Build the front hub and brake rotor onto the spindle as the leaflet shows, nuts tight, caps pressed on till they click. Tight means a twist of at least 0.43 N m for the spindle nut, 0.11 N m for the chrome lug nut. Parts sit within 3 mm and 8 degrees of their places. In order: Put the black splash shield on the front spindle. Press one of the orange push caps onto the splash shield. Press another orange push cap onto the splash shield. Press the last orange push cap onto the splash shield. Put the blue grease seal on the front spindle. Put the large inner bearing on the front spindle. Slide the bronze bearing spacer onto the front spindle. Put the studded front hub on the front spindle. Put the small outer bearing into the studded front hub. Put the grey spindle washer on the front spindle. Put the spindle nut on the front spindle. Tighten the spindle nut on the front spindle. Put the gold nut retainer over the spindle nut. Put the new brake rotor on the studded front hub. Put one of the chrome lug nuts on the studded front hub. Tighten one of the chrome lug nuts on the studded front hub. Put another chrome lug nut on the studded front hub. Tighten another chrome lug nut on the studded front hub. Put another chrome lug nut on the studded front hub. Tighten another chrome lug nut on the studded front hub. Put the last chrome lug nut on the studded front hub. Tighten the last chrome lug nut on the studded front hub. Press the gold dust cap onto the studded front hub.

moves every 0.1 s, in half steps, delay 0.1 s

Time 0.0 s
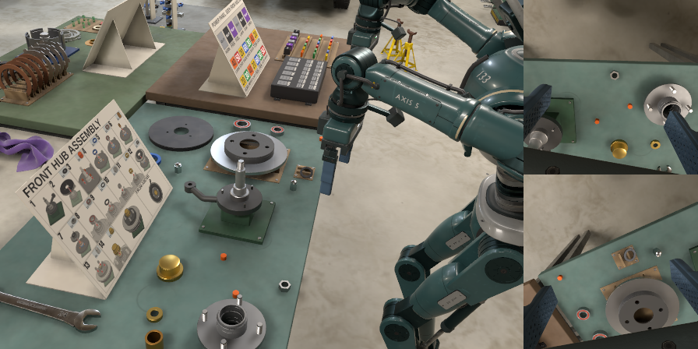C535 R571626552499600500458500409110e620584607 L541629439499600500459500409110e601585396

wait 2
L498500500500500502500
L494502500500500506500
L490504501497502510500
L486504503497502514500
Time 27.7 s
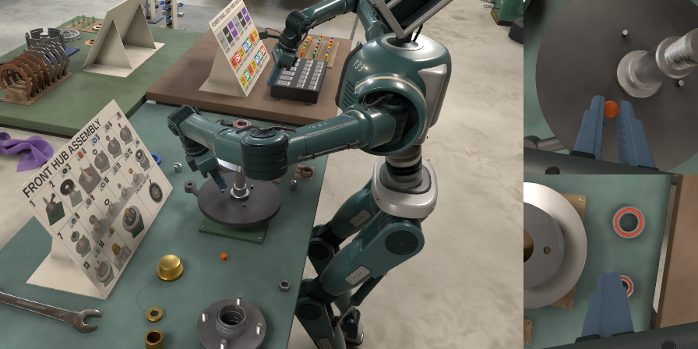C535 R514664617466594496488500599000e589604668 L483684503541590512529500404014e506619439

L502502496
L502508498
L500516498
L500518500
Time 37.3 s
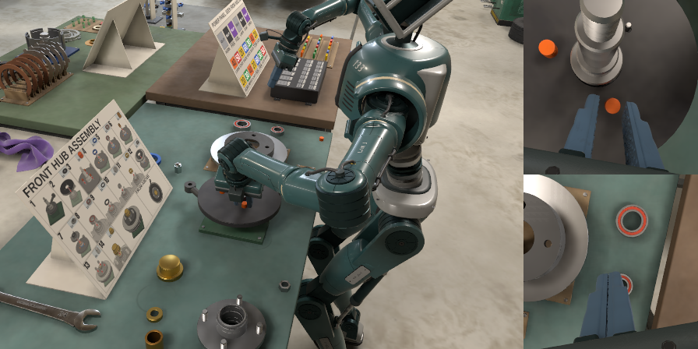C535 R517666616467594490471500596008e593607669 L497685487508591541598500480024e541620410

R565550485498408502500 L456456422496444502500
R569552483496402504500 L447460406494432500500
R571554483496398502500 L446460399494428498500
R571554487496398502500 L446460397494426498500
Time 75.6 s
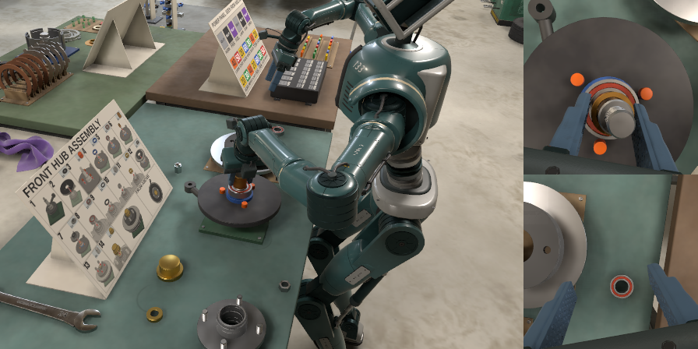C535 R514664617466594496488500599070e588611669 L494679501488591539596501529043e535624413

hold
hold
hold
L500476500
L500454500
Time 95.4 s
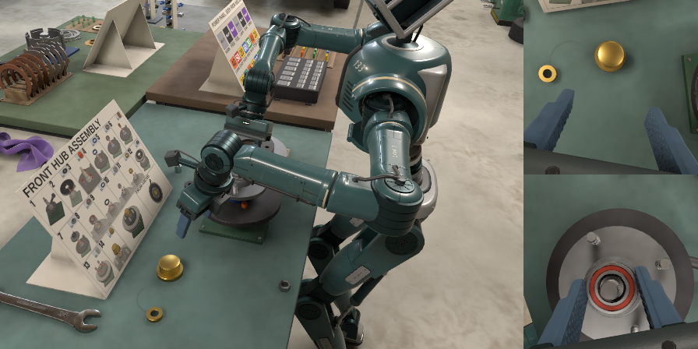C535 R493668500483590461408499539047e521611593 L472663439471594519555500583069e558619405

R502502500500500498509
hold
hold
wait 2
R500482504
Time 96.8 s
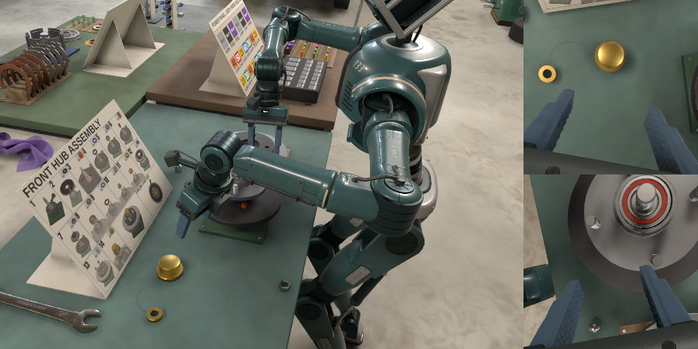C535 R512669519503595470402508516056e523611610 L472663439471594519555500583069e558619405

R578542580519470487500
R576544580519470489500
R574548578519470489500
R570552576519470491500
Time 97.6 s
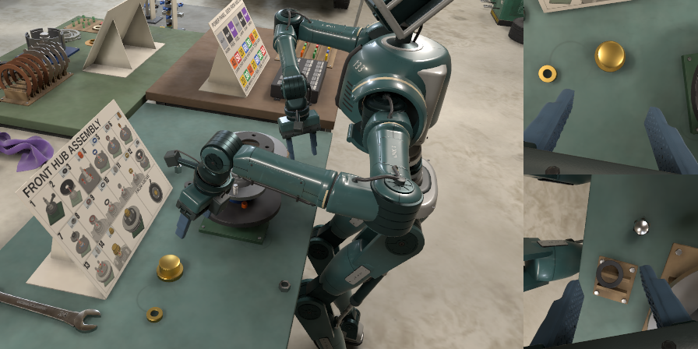C535 R541690549522598501405522478056e526618621 L472663439471594519555500583069e558619405

R509540511502498500500
R504524502
hold
hold
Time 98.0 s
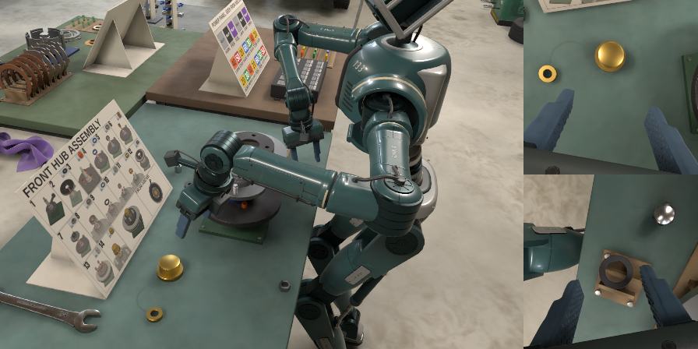C535 R543697552522597503406523476056e525621621 L472663439471594519555500583069e558619405

hold
R502514500500500500496
R502528502
R504534502
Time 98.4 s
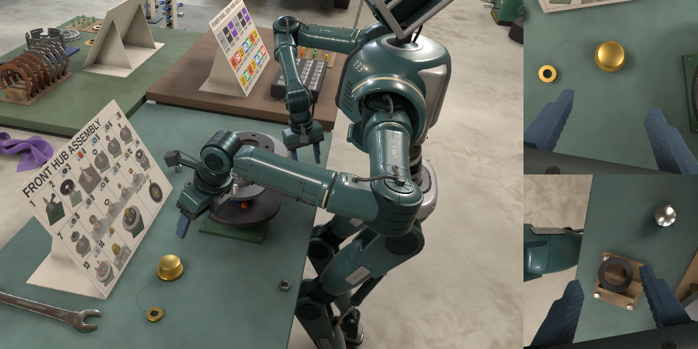C535 R544699552522597503406523476052e525621621 L472663439471594519555500583069e558619405

R504532504e498510494
R504528506e500508500
R502520506
R502512504
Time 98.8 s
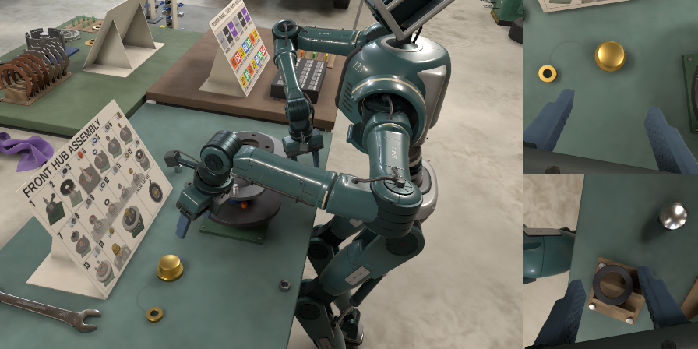C535 R544706553522597503406523476052e525625620 L472663439471594519555500583069e558619405

hold
hold
R500502500500500498476
hold
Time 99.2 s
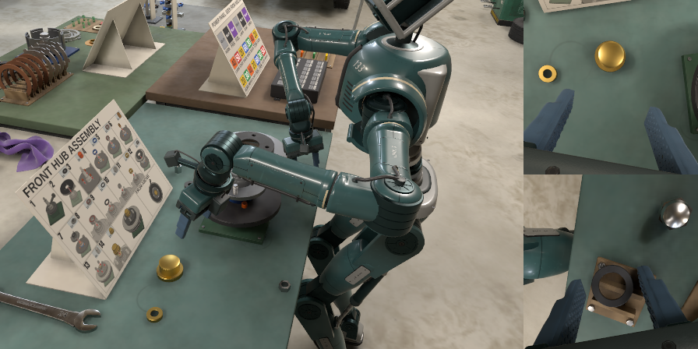C535 R544706553522597503406522476048e525625620 L472663439471594519555500583069e558619405

hold
hold
hold
hold
R498480498
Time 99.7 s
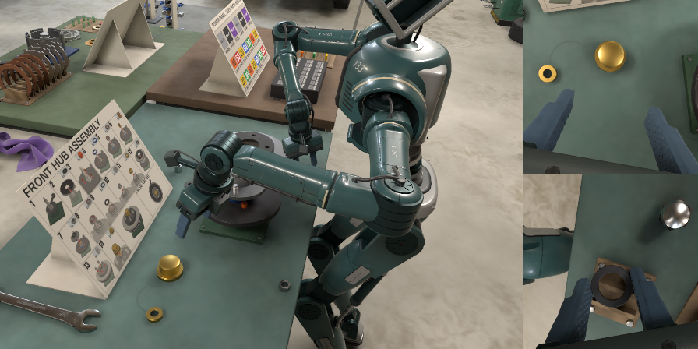C535 R544706553523597503406523476039e525625620 L472663439472594519555500583069e558619405

R493460491
R476446474496506502500
R459442455490514503500
R443438439484518505500
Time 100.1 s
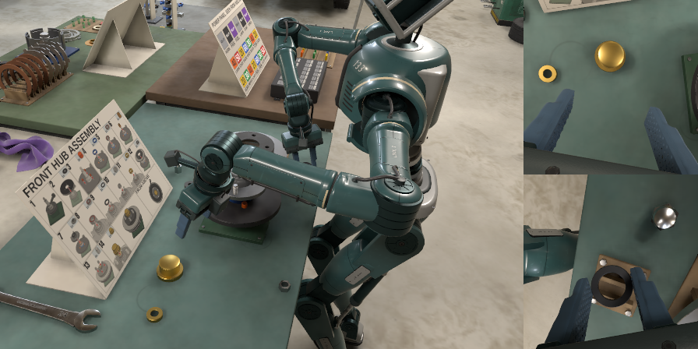C535 R542699551522597502405522477039e525622620 L472663439471594519555500583069e558619405

R435440431481520507500
R429440426481522507500
R429440426483522507500
R430440424483520509500
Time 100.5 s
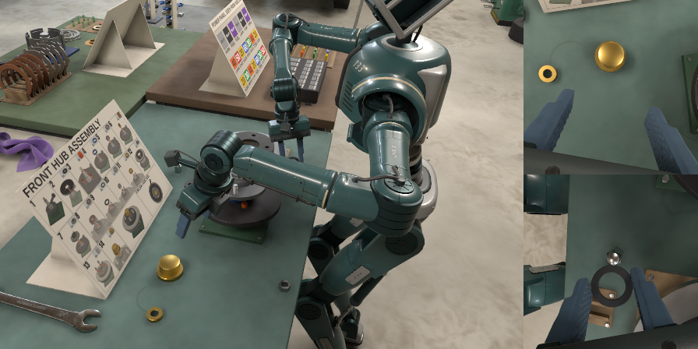C535 R527685535517597485402516491039e524617615 L472663439471594519555500583069e558619405

R430438424483520511500
R429440426483522511500
R427438426483522511500
R429440428483520511500e495472456
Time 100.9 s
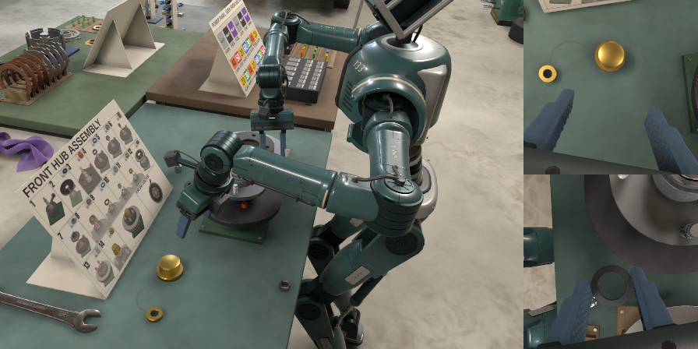C535 R512671519507596472400508505039e522613606 L472663439471594519555500583069e558619405

R429438428483520511500e496472450
R435446433485520511500e498478452
R442458441487518511500e498488454
R461488461491512507500
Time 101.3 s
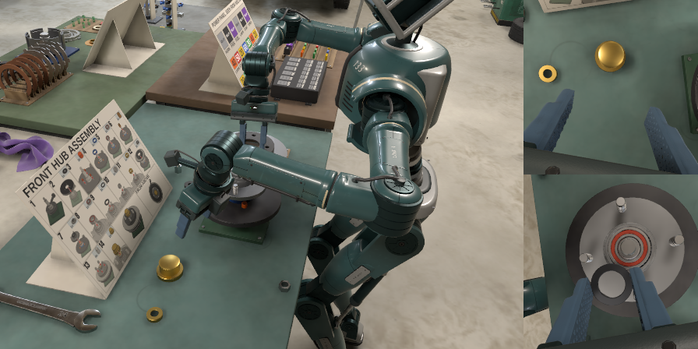C535 R497659504495592461402502518037e521609596 L472663439471594519555500583069e558619405

R479514480496506504500
R492520493
hold
hold
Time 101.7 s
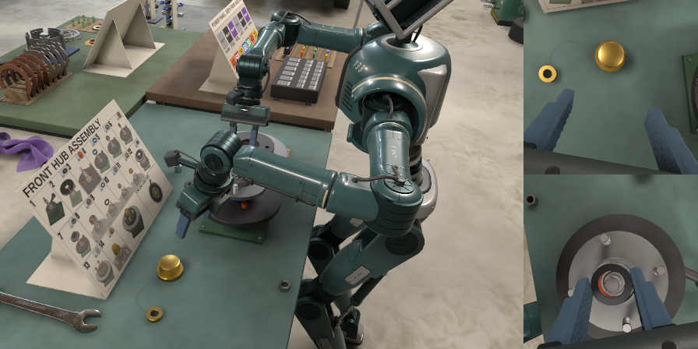C535 R493660500491591459403500522037e521610594 L472663439472594519555500583069e558619405

hold
R500510502
R502520502
R502526502
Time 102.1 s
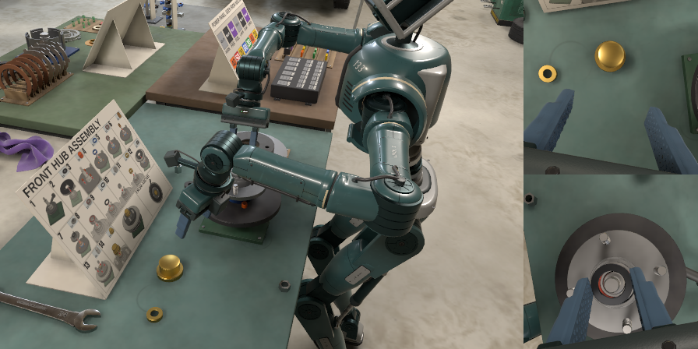C535 R493662500491591459402500522037e521611594 L472663439472594519555500583069e558619405

R502524502
R500520500
R500516500
R500514500
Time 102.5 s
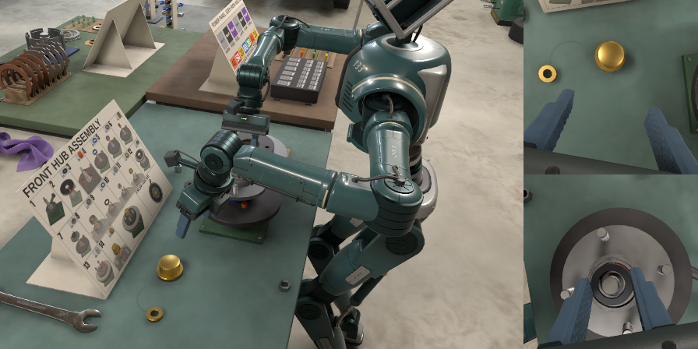C535 R493667500491591459402500522037e521613594 L472663439471594519555500583069e558619405

R500512500
hold
R500504500
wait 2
R498500502
R498498502
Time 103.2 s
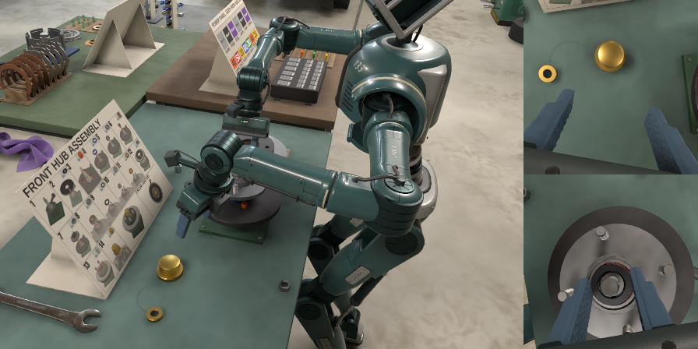C535 R494668500491591459402500522037e520614594 L472663439471594519555500583069e558619405

R498502502
R498506500
R500508500
hold
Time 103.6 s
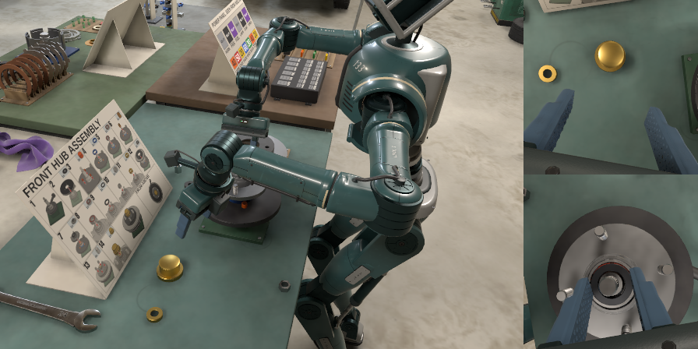C535 R493668500491591459402500522037e520614594 L472663439471594519555500583069e558619405

hold
R500504500
R498500500500500500511
hold
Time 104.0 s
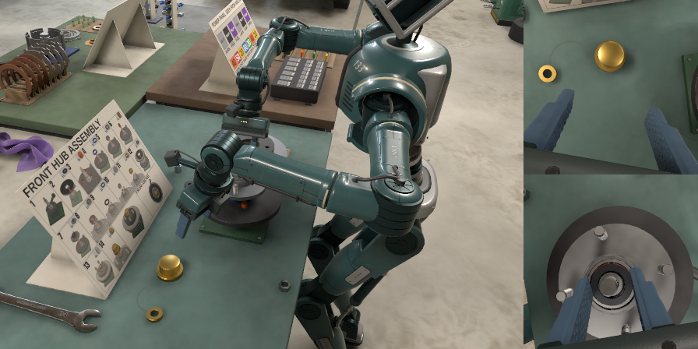C535 R493668500491591459402500522041e520614594 L472663439471594519555500583069e558619405

R500500500
hold
hold
hold
R500478504 L520512500496506496473
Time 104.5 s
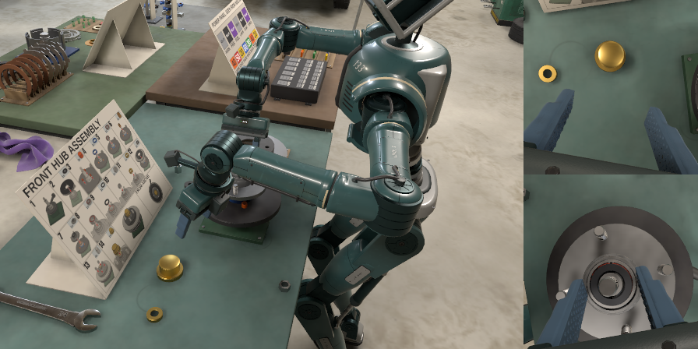C535 R493668500491591459402500522048e520614594 L472663439471594519555500583069e558619405

R501460512500502500500 L546528498494512494500
R507458541502512500500 L575544496493520489500
R513470569502522498500 L593556493491524487500
R515484595502530498500 L601562494487528485500e558494497
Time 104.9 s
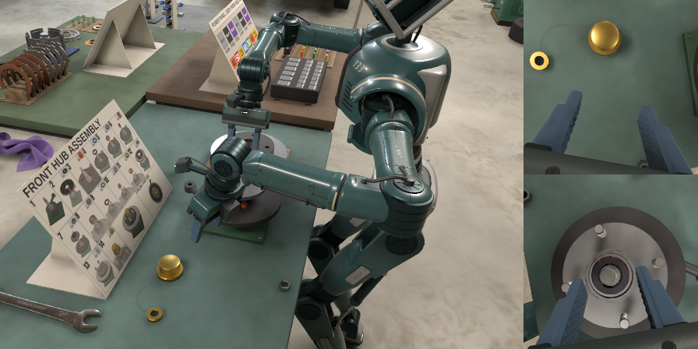C535 R494662504489591459403500526048e521610598 L480669438477596518562500579051e564618404

R517498612502534498500 L603562494487528485500e560496499
R519506618504536498500 L603560494487528487500
R519506620504536498500 L603562492485528487500
R519506618504536498500 L601560492485528489500
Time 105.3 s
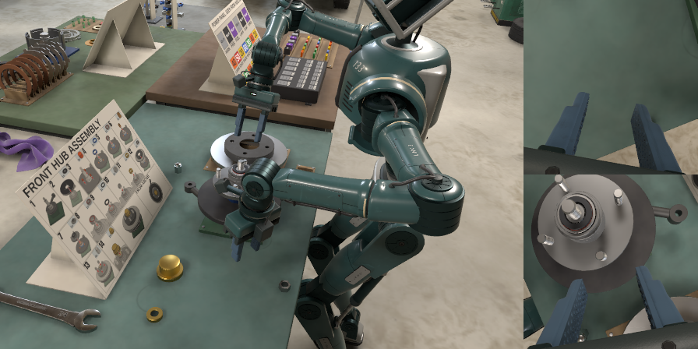C535 R498660529479591465414500551048e528604624 L505684437491599510578500562042e579615404

R519504620502536498500e555486593 L597558491485528489500
R521506620502536498500e561490587 L577544494489522491500
R521506620504536498500e568496585 L554532496492516493500
R521506622504536496500e574500580 L528516498
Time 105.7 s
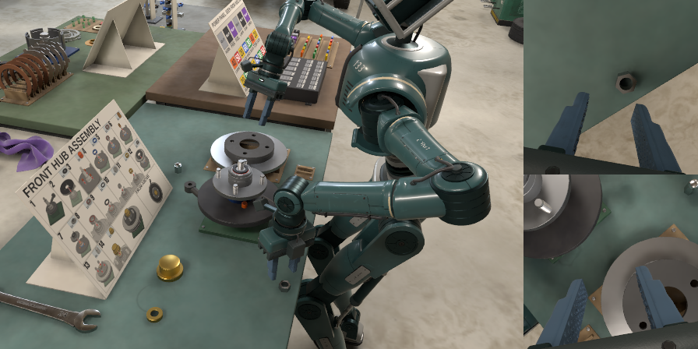C535 R502661552472592471428500569048e538602639 L522694436499600502587500548042e585611405

R519504620502536496500e582504579
R521506620502536496500e587510571 L500500500498500500500
R521506620502536496500e593512565
R521504620502536496500 L500500500
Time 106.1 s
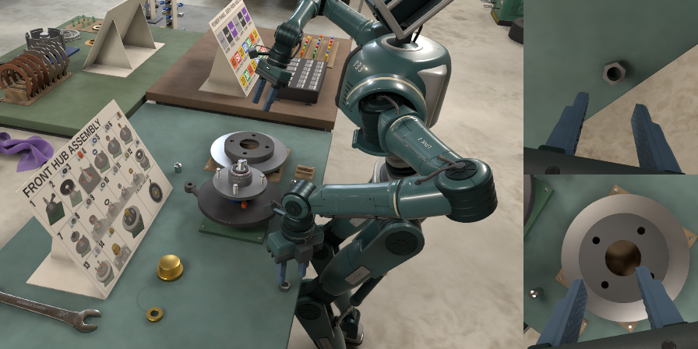C535 R506662577468593480449501586048e555604655 L525696435500600500589500545042e587610406

R521504620502536496500
R521506618504536496500
R519506612504534498500
R517504592502528498500
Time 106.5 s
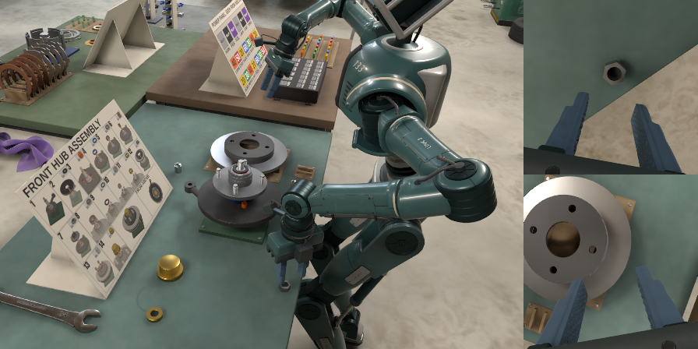C535 R512663606466594492477500597048e581610668 L525696435500600500589500545042e587610406

R513502563500520498500
R505500533
R501500512
hold
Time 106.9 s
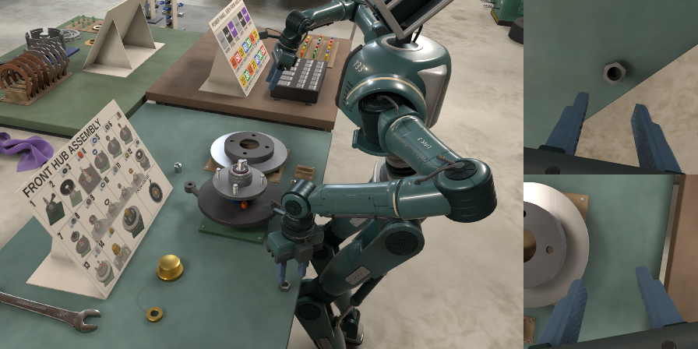C535 R514664617466594495488501599048e589612669 L525696435500600500589500545042e587610406

hold
L495516508500498500500
L491532517
L490542521500496500500
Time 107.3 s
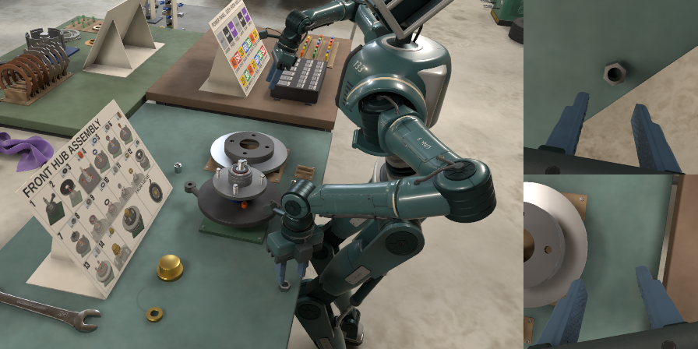C535 R514664617466594496488500599048e589612669 L525698436500600500589500546042e583611405

L491542517
L493540511e468518496
L498532506
L500518502
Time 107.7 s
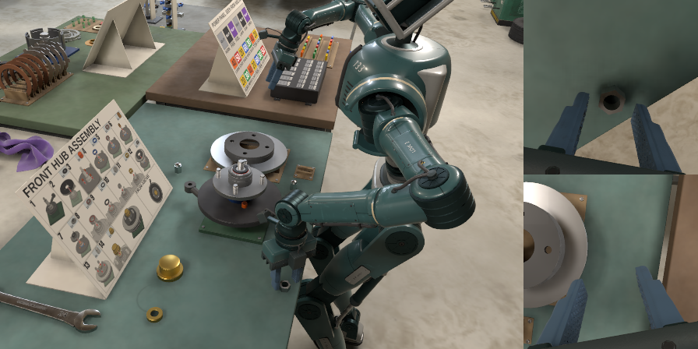C535 R514664617466594496488500599048e589612669 L523707440500600500588500547042e576614404

hold
hold
L500500500500500500470
hold
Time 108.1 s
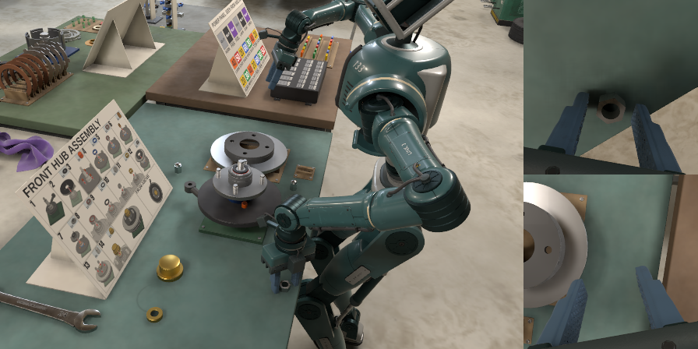C535 R514664617466594496488500599048e589612669 L523709440500600500588500547041e576614404

hold
hold
hold
hold
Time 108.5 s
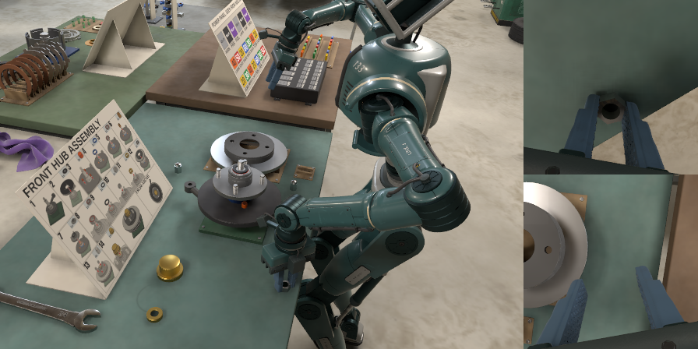C535 R514664617466594496488500599048e589612669 L523709440500600500588500547023e576614404

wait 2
L500480502
L498458504500496500500
R500500500 L493440515500478500500
L488432529500456500500
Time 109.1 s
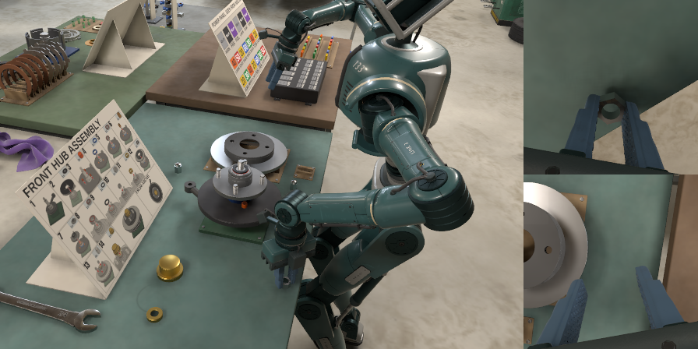C535 R514664617466594496488500599048e589612669 L523704440500600500588500548023e578614404

L481422543500436500500
L476414554500422500500
L473412564500414500500e452524496
L473418568500412500500
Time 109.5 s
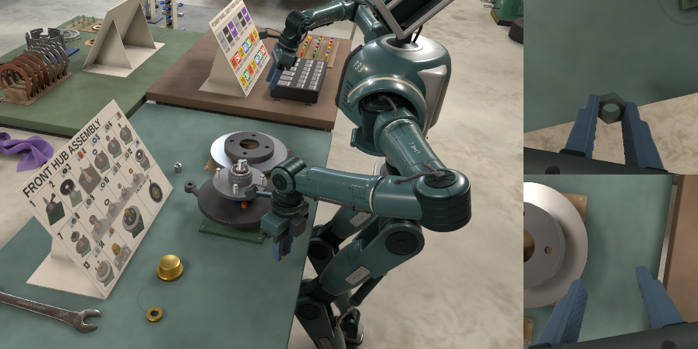C535 R514664617466594496488500599048e588612669 L518686450500600500553500585023e574616404

L468424576500410500500
L466434582500410500500
L463444589500412500500
L461454593500414500500
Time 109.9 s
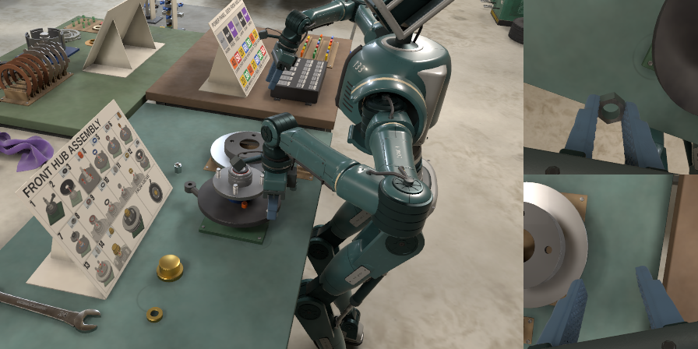C535 R514664617466594496488500599048e588612669 L513671464499600500497500600023e559619405

L460460597500412500500e364500552
Re502496500 L460464597500412500500e375492562
L460466599500412500500e384488573
L460466597500414500500e398486578
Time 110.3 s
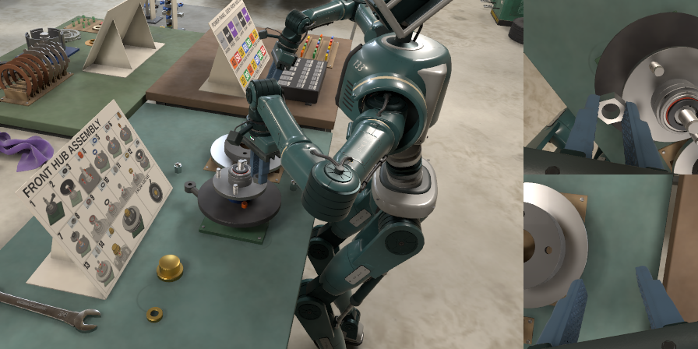C535 R514664617466594496488500599048e589612669 L503661487500600500432500574023e525618419

L463470589500420500500e416480578
L470480576500428502500
L480500551500452502500
L490520525502478500500
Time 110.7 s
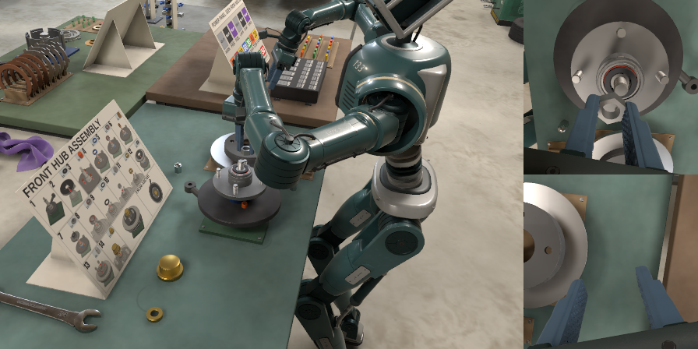C535 R514663617466594496488500599048e588611669 L497656503500600499405501532023e512615431

L495518508502494500500
hold
L500500500
hold
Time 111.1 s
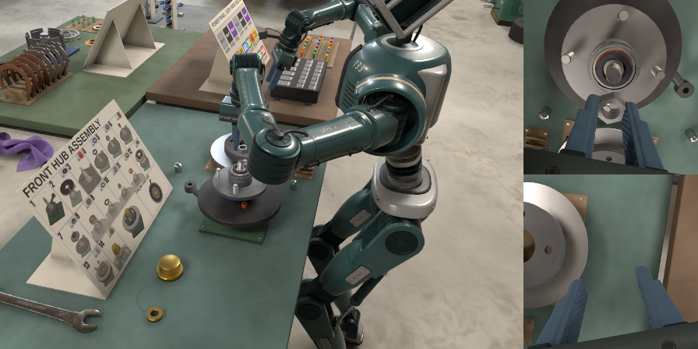C535 R514664617466594496488500599048e588611669 L495659507500600500403500522023e510616434

L500500498
L499504488
L498506476
L496508470
L496506472
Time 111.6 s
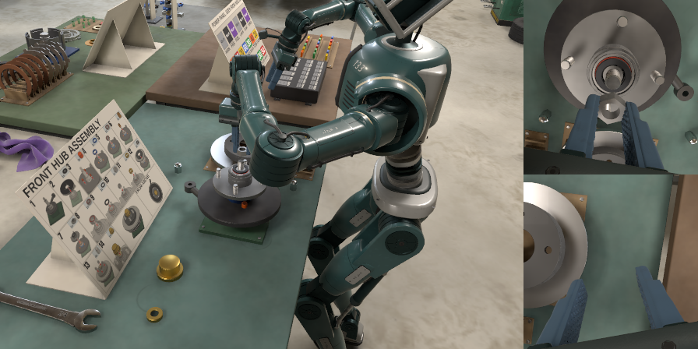C535 R514664617466594496488500599048e589611669 L495660503500600500403500522023e513617431

L499506484
L500506494
L500510500
L500514500
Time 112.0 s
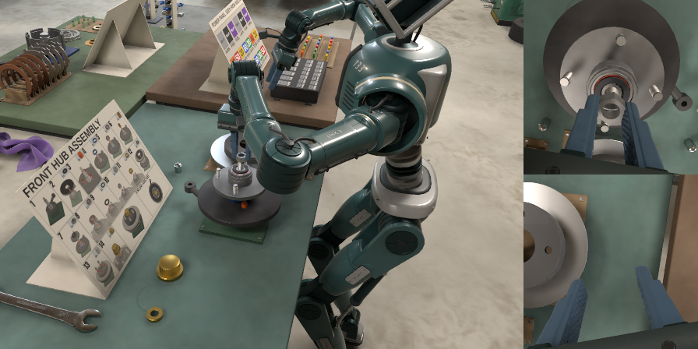C535 R514664617466594496488500599048e589611669 L495661500500600500403500522023e514618429

L500514500
L500512500
L500508500
hold
